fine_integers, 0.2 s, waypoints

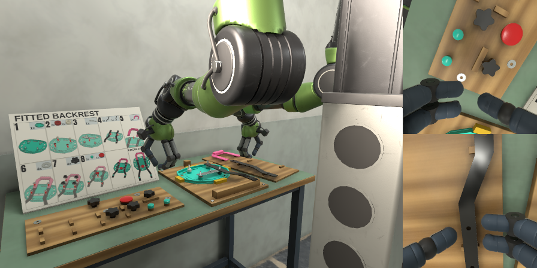R 437 -243 60, 0 -4 -100, -14 99 -4, 24, tips 0 -21 130, 12 20 131, -12 20 131. L 379 198 114, 6 2 -100, 93 35 6, 14, tips 0 16 130, 12 -15 130, -12 -15 130. Base. Camera -286 511 355, 80 -56 -19, -57 -82 0
43693,-24337,5953,2131,-31326,695,2405,0,-2137,13000,1151,1980,13099,-1152,1976,13102,37882,19844,11379,17698,25514,786,1421,0,1624,12959,1151,-1478,13022,-1152,-1535,13040,0,0,0

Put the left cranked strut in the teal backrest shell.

43870,-25058,4577,2037,-31374,841,2390,0,-2142,12994,1152,1912,13092,-1152,1908,13096,37878,19863,11376,17700,25515,789,1380,0,1625,12941,1152,-1563,13078,-1152,-1570,13037,2,-19,-2
